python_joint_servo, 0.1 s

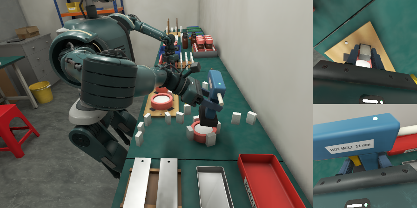R joints 106 55 -125 138 17 -73 -75, 476 -203 176, 87 -1 -50, -1 -100 0, 58. L joints 70 96 -91 122 -100 70 -107, 303 423 43, 2 -1 -100, 70 -71 2, 33. Torso joints 372. Base. Camera 351 -745 513, -12 84 -52, 99 9 -8
right.servo_j([1.856, 0.965, -2.174, 2.407, 0.292, -1.278, -1.313])
right.gripper.move(0.058)
left.servo_j([1.228, 1.670, -1.596, 2.130, -1.745, 1.224, -1.874])
left.gripper.move(0.033)
torso.move(0.372)
base.move(0.000, 0.000, 0.000)

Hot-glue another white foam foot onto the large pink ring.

right.servo_j([1.858, 0.966, -2.172, 2.410, 0.293, -1.279, -1.313])
right.gripper.move(0.056)
left.servo_j([1.228, 1.671, -1.596, 2.130, -1.745, 1.223, -1.874])
left.gripper.move(0.046)
